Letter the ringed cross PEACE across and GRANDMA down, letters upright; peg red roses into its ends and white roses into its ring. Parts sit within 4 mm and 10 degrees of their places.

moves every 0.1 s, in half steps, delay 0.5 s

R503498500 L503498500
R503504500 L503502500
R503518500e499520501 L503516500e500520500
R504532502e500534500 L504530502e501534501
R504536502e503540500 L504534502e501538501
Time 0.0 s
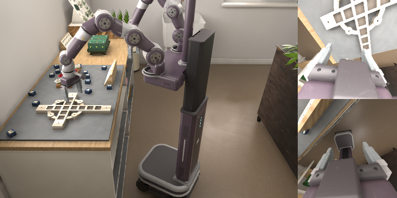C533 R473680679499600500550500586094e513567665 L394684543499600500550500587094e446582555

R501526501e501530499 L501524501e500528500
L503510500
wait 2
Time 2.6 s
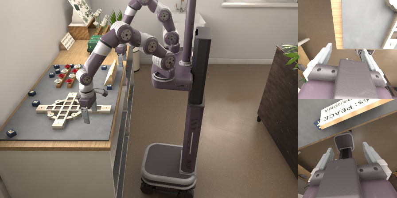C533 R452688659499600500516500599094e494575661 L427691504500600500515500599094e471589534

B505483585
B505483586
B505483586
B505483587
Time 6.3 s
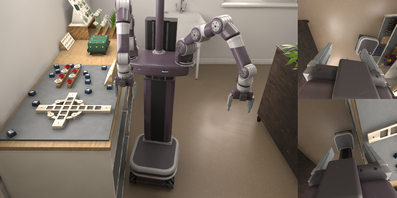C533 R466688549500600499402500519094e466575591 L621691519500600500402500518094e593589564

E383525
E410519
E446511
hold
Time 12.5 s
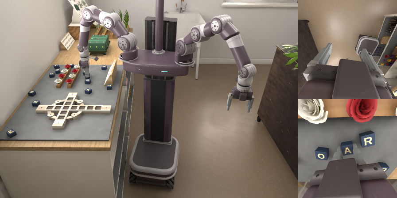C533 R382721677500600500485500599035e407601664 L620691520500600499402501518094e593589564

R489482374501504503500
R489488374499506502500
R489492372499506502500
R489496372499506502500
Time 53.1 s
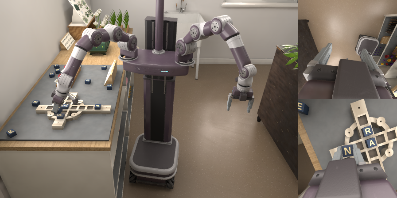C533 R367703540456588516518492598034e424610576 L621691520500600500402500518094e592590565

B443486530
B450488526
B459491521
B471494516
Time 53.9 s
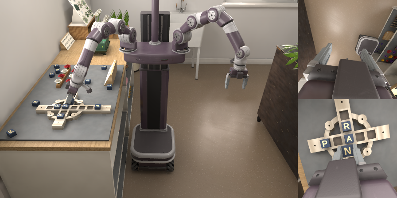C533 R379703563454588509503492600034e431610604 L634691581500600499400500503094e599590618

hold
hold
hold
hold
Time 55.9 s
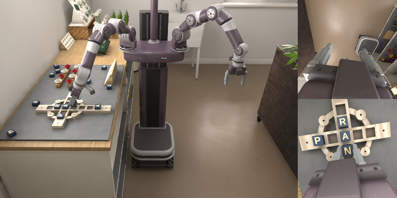C533 R381708565454588508501492600034e432613609 L635691589500600500400500501094e599590628

R499510502491502509500
R503514506484500517500
R504510505488500514500
R503504504495500504500
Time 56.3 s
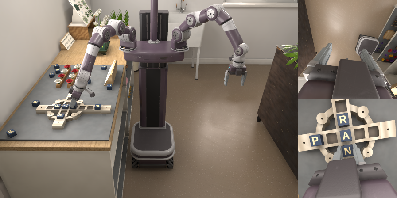C533 R381713565454589507501492600034e431616608 L635691588500600500400500501094e599590628

R501500503
hold
R501500503500500500515
hold
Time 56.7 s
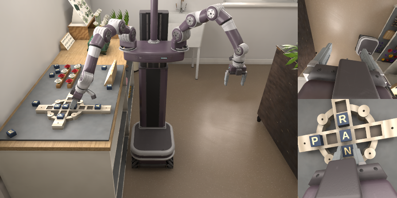C533 R381715565448585501501499600034e432617609 L635691589500600500400500501094e599590628

hold
hold
R499494502
R498476504
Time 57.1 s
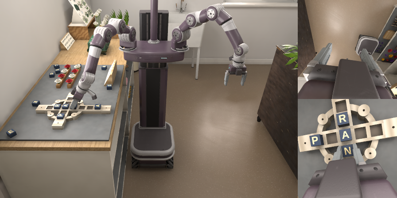C533 R381715565447585501501500600037e433617609 L635691588500600500400500501094e599590628

R494458511
R485450533498504499500
R473454558497510496500
R461462586498514495500
R451472603498516495500
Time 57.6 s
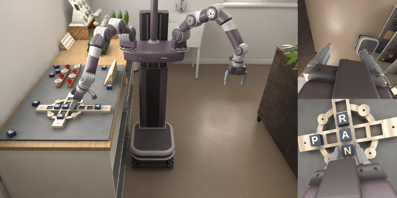C533 R381715565447585501501500600049e433617609 L635691588500600500400500501094e599590628

R446480614498516495500
R447484617498518495500
R447488617498518495500
R447490617500518496500
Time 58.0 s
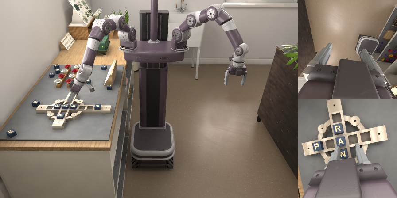C533 R377705573448586501506502600049e431607614 L635691588500600500400500501094e599590628

R447492617500518496500
R447494617500518496500
R445496616499520497500
R447498617499520497500
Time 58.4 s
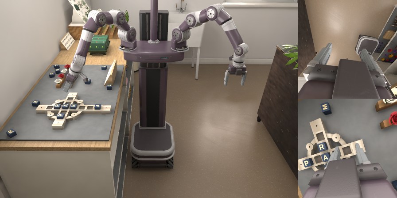C533 R366701597452588506517503598049e424598626 L635691589500600500400500501094e600590628

R447498617499518497500
R445498616499518497500
R445498616501518498500
R445500616502518496500
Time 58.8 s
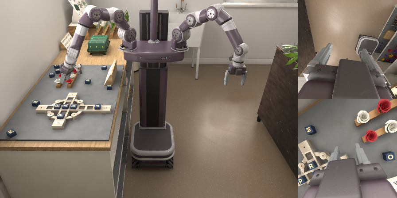C533 R355700621456589511530503595049e416594639 L635691589500600500400500501094e600590628

R445500616501518498500
R444502617501520498500
R445504616501520498500
R445504616501518498500
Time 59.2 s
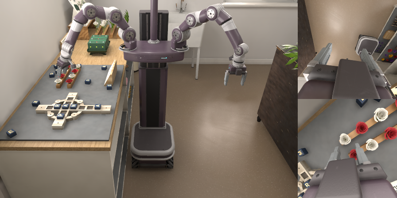C533 R343700646460591515543503590049e408594651 L635691589500600500400500501094e600590628

R445504616503518499500
R444508617502518501500
R445512616502518501500
R446516614503518499500
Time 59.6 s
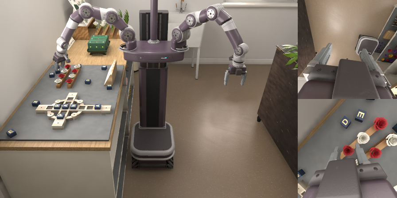C533 R332700670465591521555502584049e400596664 L635691589500600500400500501094e600590628

R448522610503518499500
R452530599502516501500
R464536571504510502500
R478538545504506502500
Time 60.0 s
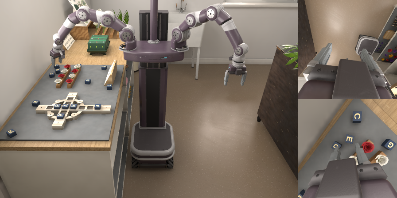C533 R320702695469592525565501576049e393604676 L635691589500600500400500501094e600590628

R490526522
R497514505
R500504500
R500502500499500502500
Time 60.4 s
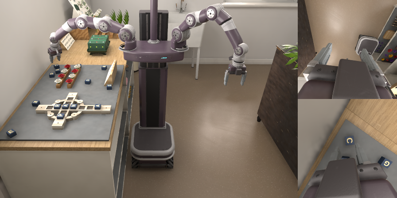C533 R310707717474592529574500567049e386621688 L635691589500600500400500501094e600590628

R500498500
hold
R502500501
R503512504500504500500
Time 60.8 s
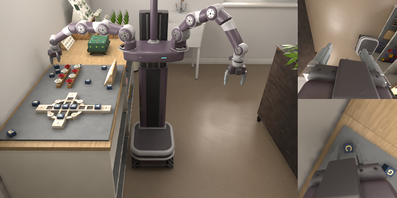C533 R308713721474592531575499566049e385631691 L635691589501600499400501501094e600590628

R502524505500508500500
R502528505
R501528503
R502516501
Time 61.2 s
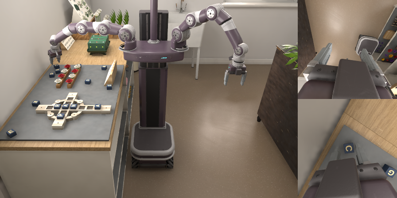C533 R308713721473591530575500566049e385632691 L635691589501600499400501501094e599590628

R503506499502500501460
R502500501502500501460
R502498501500500500465
hold
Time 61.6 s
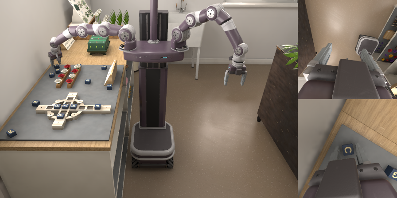C533 R308718722475592531577500563049e385637691 L635691589501600499400501501094e600590628

hold
hold
R501492498
R504472493500498500500
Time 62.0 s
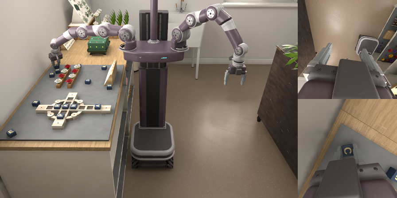C533 R308720722474591532577500563035e385639691 L635691589501600499400501501094e599590628

R508450486499494497500
R519440465499484493500
R528438443499474488500
R539444414499462481500
R548452394496452478500
